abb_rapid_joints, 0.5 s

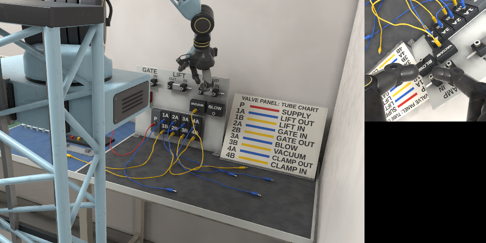R joints -30 52 -47 107 -95 -38 63, 803 -30 1190, 37 7 -93, 62 72 30, 19, tips 0 -22 158, 30 124 157, 0 20 160, -30 125 157. Torso joints 828. Camera -487 -442 1528, 88 33 -34, 37 -93 6
MoveAbsJ [-29.7,52.5,-46.6,106.7,-95.4,-37.8,63.1], vmax, fine, tool0;
g_MoveTo 19.2;
Set_thumb [0.0,-22.2,157.5];
Set_index [30.3,124.4,157.3];
Set_middle [0.0,20.3,159.9];
Set_ring [-30.3,125.1,156.6];
Set_torso [828.2];

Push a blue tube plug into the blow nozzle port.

MoveAbsJ [-29.4,54.0,-49.4,112.0,-82.9,-28.1,82.0], vmax, fine, tool0;
g_MoveTo 19.3;
Set_thumb [0.0,-22.1,157.6];
Set_index [30.3,124.1,157.7];
Set_middle [0.0,20.9,160.1];
Set_ring [-30.3,125.0,156.7];
Set_torso [827.1];
